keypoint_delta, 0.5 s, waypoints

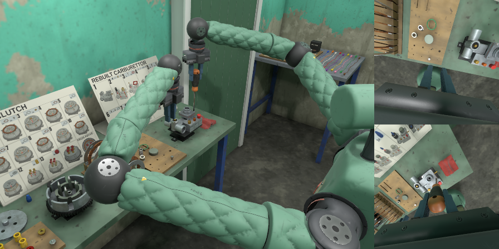R 46 514 1251, -1 100 0, 88 0 47, 31. L -54 598 1044, 0 100 0, 62 0 79, 21. Base. Camera 1626, 1 52 86, 100 -2 0

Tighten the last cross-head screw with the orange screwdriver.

R501506498530499535473499463 L499501500500499500500499500 B500500500
